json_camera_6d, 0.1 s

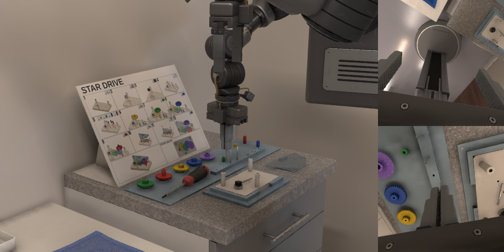R 108 55 1606, 0 96 29, 78 18 -60, 3. L 81 -133 1141, 0 96 29, 37 -27 89, 110. Camera 593, 0 -96 -29
{"right": {"position": [0.108, 0.055, 1.606], "rotation": [0.624, -0.223, 0.749, 0.782, 0.178, -0.598], "gripper": 0.003}, "left": {"position": [0.081, -0.133, 1.141], "rotation": [-0.930, -0.101, 0.353, 0.367, -0.267, 0.891], "gripper": 0.110}}

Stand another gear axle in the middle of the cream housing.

{"right": {"position": [0.127, 0.058, 1.563], "rotation": [0.624, -0.224, 0.749, 0.782, 0.175, -0.598], "gripper": 0.000}, "left": {"position": [0.081, -0.133, 1.140], "rotation": [-0.930, -0.101, 0.352, 0.366, -0.268, 0.891], "gripper": 0.110}}
